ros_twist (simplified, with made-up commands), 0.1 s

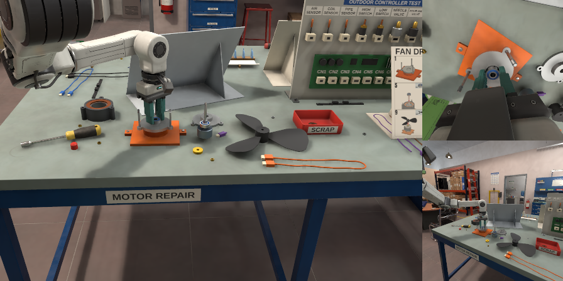R 811 -28 939, 0 0 -100, 79 -61 0, 31. Base. Camera -211 -298 1479, 86 8 -51, 11 -99 4

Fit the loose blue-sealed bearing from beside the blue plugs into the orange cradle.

twist: {linear: {x: 0.000, y: 0.002, z: -0.025}, angular: {x: 0.00, y: 0.00, z: 0.00}}
gripper: {position: 0.001}
cmd_vel: {linear: {x: 0.000, y: 0.000}, angular: {z: 0.00}}
